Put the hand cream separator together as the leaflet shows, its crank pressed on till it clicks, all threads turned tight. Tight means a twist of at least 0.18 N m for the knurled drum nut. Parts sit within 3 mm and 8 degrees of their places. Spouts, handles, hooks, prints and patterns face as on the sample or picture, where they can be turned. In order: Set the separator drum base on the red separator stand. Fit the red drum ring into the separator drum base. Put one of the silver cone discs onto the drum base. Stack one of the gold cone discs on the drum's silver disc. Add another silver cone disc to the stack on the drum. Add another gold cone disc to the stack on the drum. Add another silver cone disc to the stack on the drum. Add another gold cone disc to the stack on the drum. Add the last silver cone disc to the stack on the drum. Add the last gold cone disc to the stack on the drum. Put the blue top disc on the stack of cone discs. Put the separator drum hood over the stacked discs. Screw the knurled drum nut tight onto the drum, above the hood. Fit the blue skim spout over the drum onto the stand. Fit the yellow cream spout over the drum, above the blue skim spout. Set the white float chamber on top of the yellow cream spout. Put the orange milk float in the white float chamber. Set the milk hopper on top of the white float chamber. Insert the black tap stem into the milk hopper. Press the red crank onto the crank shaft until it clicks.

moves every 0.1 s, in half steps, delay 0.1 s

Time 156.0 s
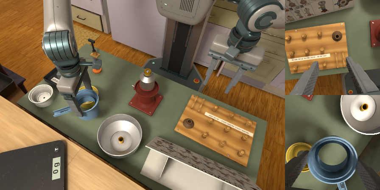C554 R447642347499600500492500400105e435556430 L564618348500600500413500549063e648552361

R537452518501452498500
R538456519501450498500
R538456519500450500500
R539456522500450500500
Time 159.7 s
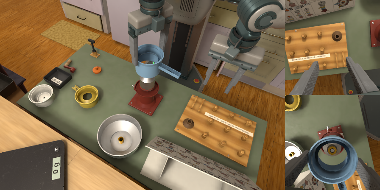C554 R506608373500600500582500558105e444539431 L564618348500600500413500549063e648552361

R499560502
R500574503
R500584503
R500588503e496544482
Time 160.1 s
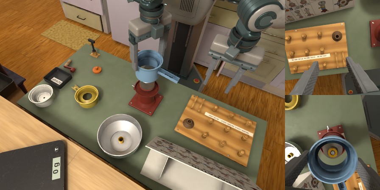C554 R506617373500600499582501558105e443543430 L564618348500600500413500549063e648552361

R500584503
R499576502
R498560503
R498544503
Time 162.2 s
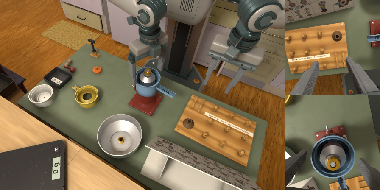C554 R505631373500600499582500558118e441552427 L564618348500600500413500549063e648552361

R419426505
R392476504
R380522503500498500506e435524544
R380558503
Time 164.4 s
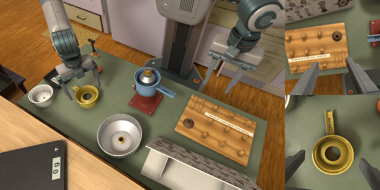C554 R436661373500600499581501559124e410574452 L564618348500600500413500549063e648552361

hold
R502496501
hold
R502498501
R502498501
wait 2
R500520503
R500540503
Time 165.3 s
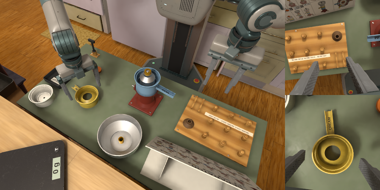C554 R437661373500600499581501559124e410573452 L564618348500600500413500549063e648552361

R500554503
R499550502
R499534502500500500500
hold
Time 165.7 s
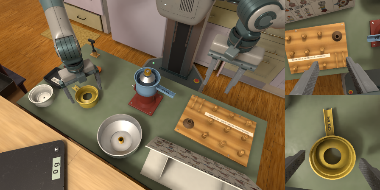C554 R437668373500600500581500559124e411578451 L564618348500600500413500549063e648552361

hold
R500498500
R500498500500500500475
hold
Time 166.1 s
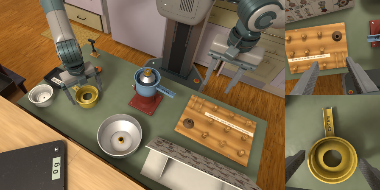C554 R437671373500600500581500559124e411579451 L564618348500600500413500549063e648552361

hold
R500498503
hold
R500498503500500500494
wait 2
R500482503500504500500
R503466502500510500500
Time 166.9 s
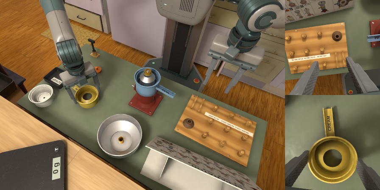C554 R437671373500600500581500559104e411579451 L564618348500600500413500549063e648552361

R509448502500522500500
R519438502500534500500
R529432502500542500500
R536430502500546500500
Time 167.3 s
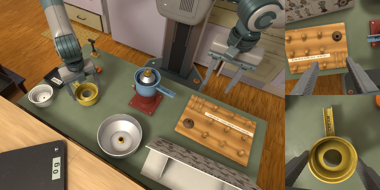C554 R438664373500600500587500550104e411575451 L564618348500600500413500549063e648552361

R540430503500546500500e513452492
R543430502500548500500
R546432502500548500500
R549434502500548500500
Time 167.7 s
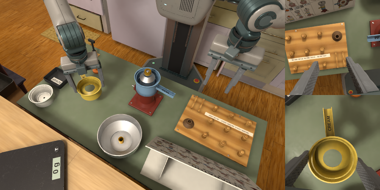C554 R444653373500600500597500525104e413568450 L564618348500600500413500549063e648552361

R550436503500548500500
R553438502500548500500
R553438502500548500500
R556440502501548498500
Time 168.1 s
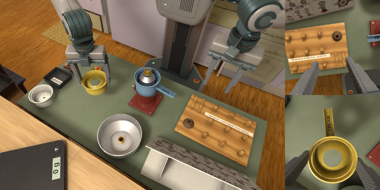C554 R452643373499600500600501498104e416560449 L564618348500600500413500549063e648552361

R556440502500548500500
R556442502500548500500
R558442503500546500500
R558444503501546498500
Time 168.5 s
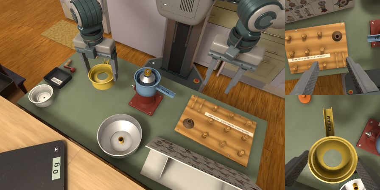C554 R460634373500600500596500474104e420553446 L564618348500600500413500549063e648552361

R560446503498546499500
R560448503498548499500e538454483
R563450502500548500500
R565452504500548500500
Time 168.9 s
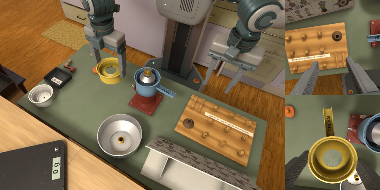C554 R470625373500600500586500449104e425546444 L564618348500600500413500549063e648552361

R568454503501548498500
R568456503500548500500
R570462503500548500500
R573466502500548500500
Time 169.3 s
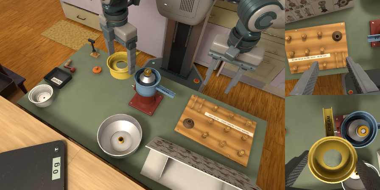C554 R482617373500600500566500425104e432538441 L564618348500600500413500549063e648552361

R576476502498548499500
R576482502500548497500
R573496502498544499500
R566506502500542500500
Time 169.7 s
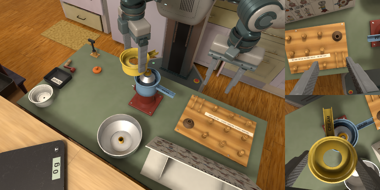C554 R495612373500600500543500410104e441533438 L564618348500600500413500549063e648552361

R553514502500534500500
R538516503500526500500
R520512503
hold
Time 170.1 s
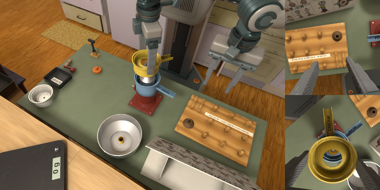C554 R505614373500600500522500403104e448530434 L564618348500600500413500549063e648552361

R502502504498502499500
hold
hold
hold
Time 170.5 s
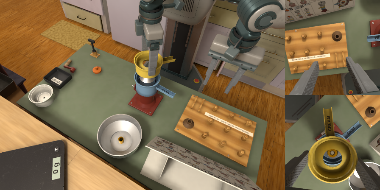C554 R506615373500600500520500402104e448530434 L564618348500600500413500549063e648552361

R499512502
R499530502502500501500
R499548502
R499556502
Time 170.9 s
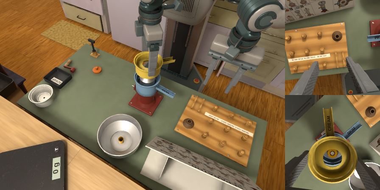C554 R506617373500600500519500402104e448531433 L564618348500600500413500549063e648552361

R499548502
R500536503
R500526503
R500520503
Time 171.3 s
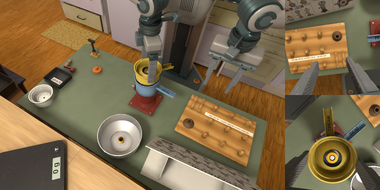C554 R506626373500600501520501402104e448535431 L564618348500600500413500549063e648552361

hold
hold
hold
hold
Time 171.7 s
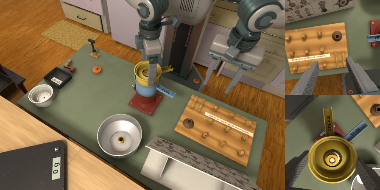C554 R506628373500600500520501402104e448537430 L564618348500600500413500549063e648552361

hold
hold
R498500503
hold
hold
R498498503500500500513
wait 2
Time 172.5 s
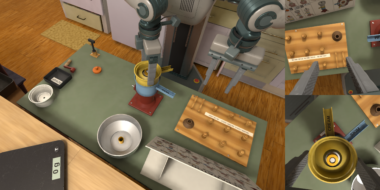C554 R506628373500600500520500402113e448537430 L564618348500600500413500549063e648552361

hold
R499486502
R496466502
R476452502
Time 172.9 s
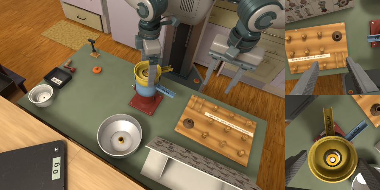C554 R505628373500600501520501402117e448537430 L564618348500600500413500549063e648552361

R442450504500498500500
R405470504
R379496505
R366520505500498500500e425526544
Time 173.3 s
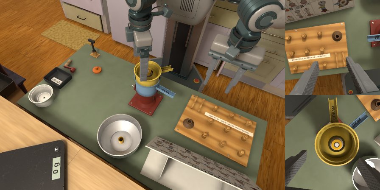C554 R496621373500600500520500402117e443534435 L564618348500600500413500549063e648552361

R365536504500498500500e426534542
R366544505500496500500
R369548505
R369552505500498500508
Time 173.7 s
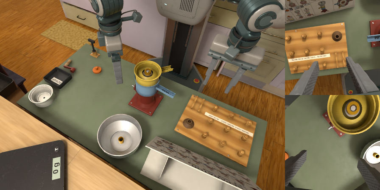C554 R474627373500600501522500402117e431539442 L564618348500600500413500549063e648552361

R370554503499498502500
R370556503
R370556503499498502500
R372556504
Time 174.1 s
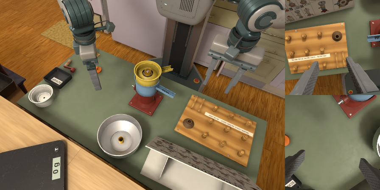C554 R452636373500600501523500403125e420547449 L564618348500600500413500549063e648552361

R372556504499498502500
R372556504499498502500
R371556506499496502500e471550518
R369554505e476550515
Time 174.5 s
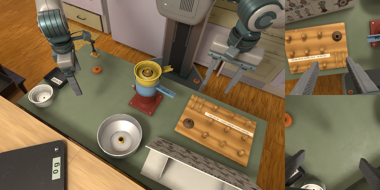C554 R431646373500600500524500403125e413556454 L564618348500600500413500549063e648552361

R369554505e481550508
R369550502499498502500
R368548503
R370542503499498502500
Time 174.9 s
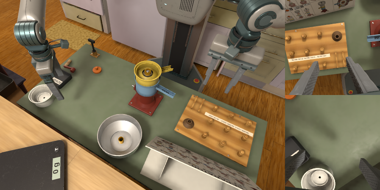C554 R409655374500600500526500403125e410564456 L564618348500600500413500549063e648552361

R375536504499498502500
R390524503
R413514503499498502500
R442506501
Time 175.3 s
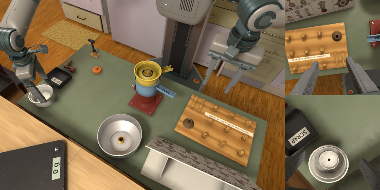C554 R389661374500600500527500404125e409572455 L564618348500600500413500549063e648552361

hold
hold
R499498502
hold
hold
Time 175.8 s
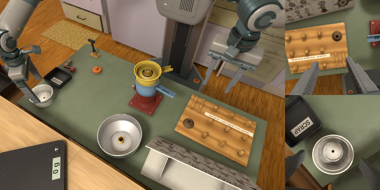C554 R383661374500600500527500404125e409575454 L564618348500600500413500549063e648552361

R502518501
R502540501
R502554501
R500550500
R499534502
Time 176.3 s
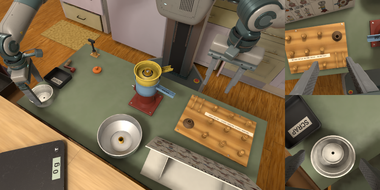C554 R383666374500600500527500404125e410578453 L564618348500600500413500549063e648552361

R500516503
hold
hold
hold
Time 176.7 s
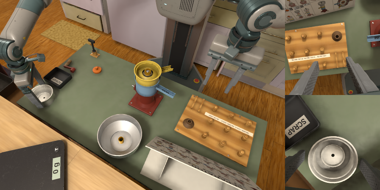C554 R383671374500600500527500404125e410581452 L564618348500600500413500549063e648552361

R502498501500500500474
hold
hold
hold
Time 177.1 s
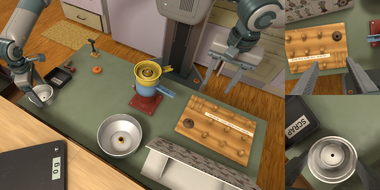C554 R383671374500600500527500404105e410581452 L564618348500600500413500549063e648552361

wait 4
R503498502
hold
hold
hold
R506476502
R516452502
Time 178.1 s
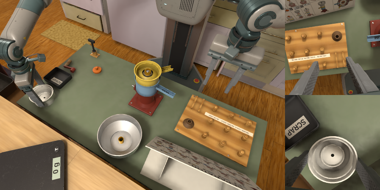C554 R384671374500600500527500404105e410581452 L564618348500600500413500549063e648552361

R539422502
R566406502
R590400503e501422516
R606402502
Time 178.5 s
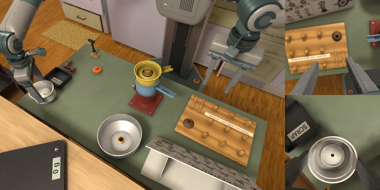C554 R389661374499600500527500404105e409574455 L564618348500600500413500549063e648552361

R613406502
R619410501
R623414502
R626418502
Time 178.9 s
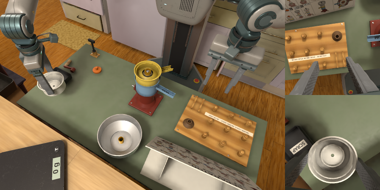C554 R406646374499600500527500404105e409560458 L564618348500600500413500549063e648552361

R629420501
R629424501
R630428500
R632430501
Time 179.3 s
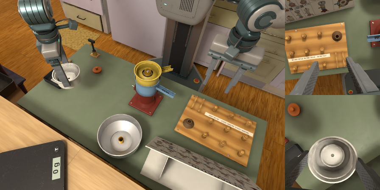C554 R427633373499600500527500404105e413550457 L564618348500600500413500549063e648552361

R633434502e547446470
R635438503
R636442502
R637446500
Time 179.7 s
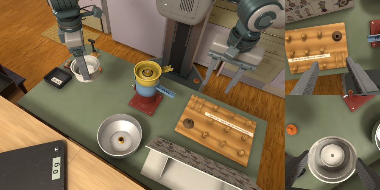C554 R449622373499600500527500404105e420541452 L564618348500600500413500549063e648552361

R639452501
R640458503
R643466502
R643476502
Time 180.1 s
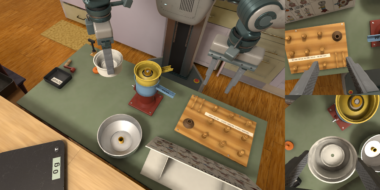C554 R472614373499600500527500404105e430534446 L564618348500600500413500549063e648552361

R640490503
R629504501
R606512502
R579518501
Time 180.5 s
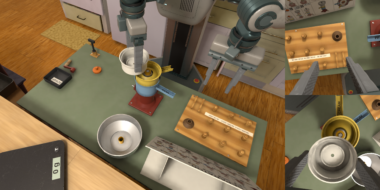C554 R495611373499600500527501404105e443530438 L564618348500600500413500549063e648552361

R545514504e530500480
hold
R505500504
hold
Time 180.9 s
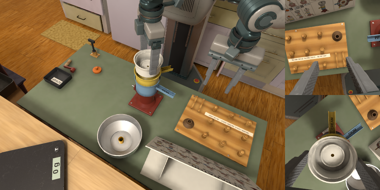C554 R506614373500600500527500404105e449529434 L564618348500600500413500549063e648552361

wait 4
R498498503
hold
hold
R499508502
R499518502
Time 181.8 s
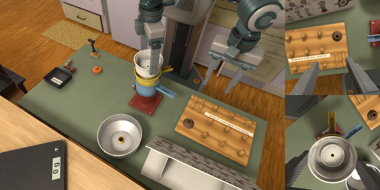C554 R506614373500600500527500404105e449529434 L564618348500600500413500549063e648552361

R499526502
R499524502
R499516502
hold
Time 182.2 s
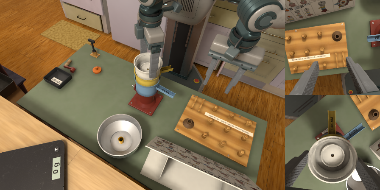C554 R506618372500600500527500404105e449531433 L564618348500600500413500549063e648552361

hold
hold
R499500504500500500513
hold
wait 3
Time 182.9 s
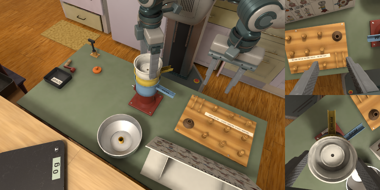C554 R506619373500600500527500404105e449531433 L564618348500600500413500549063e648552361

R499498502
R498486503
R496464505
R481444516
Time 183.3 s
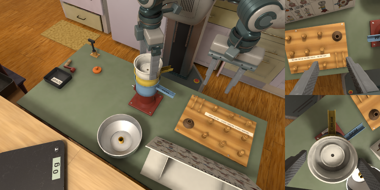C554 R505619373500600500527500404118e449531433 L564618348500600500413500549063e648552361

R456434535
R425444556
R402470574
R391498583
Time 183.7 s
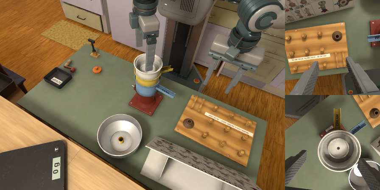C554 R502611375500600500527500404118e444527440 L564618348500600500413500549063e648552361

R387520585
R389536585502500501460
R392546584502500501460
R395556581502500501460e415538584
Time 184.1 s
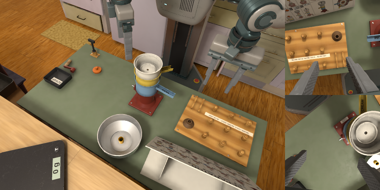C554 R482611390500600499527500404116e428528454 L564618348500600500413500549063e648552361

R396564579501500498460e421544583
R400572577501500498460
R402578574500500500485
R407586571
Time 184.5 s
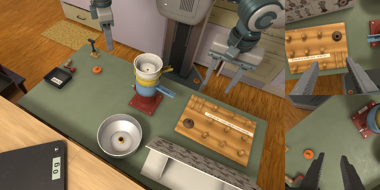C554 R464621403500600500527500404037e414534469 L564618348500600500413500549063e648552361

R412592567
R420602563
R428608556e459566552
R440616547
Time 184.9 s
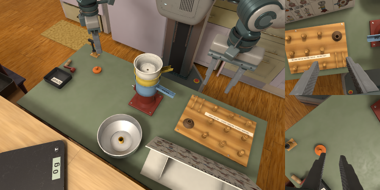C554 R449637414500600500528499404032e403545482 L564618348500600500413500549063e648552361

R452616537
R468606526e474580511
R481588516e480574503
R491560508e488558496
